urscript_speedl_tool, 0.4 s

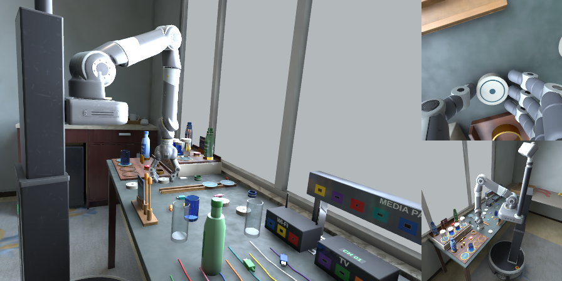R -209 396 1193, -3 100 0, -99 -3 -14, 54, tips 0 -38 176, 30 37 178, 0 39 178, -30 36 178. Base. Camera 421, 1 15 99, 100 -8 0

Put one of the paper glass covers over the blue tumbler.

speedl(in_tool([-0.013, 0.014, -0.052, 0.00, 0.00, 0.06]), a=5)
rq_move(190)
set_thumb([0.000, 0.000, 0.000])
set_index([0.000, 0.000, 0.000])
set_middle([0.000, 0.000, 0.000])
set_ring([0.000, 0.000, 0.000])
set_base([0.000, 0.000, 0.000])
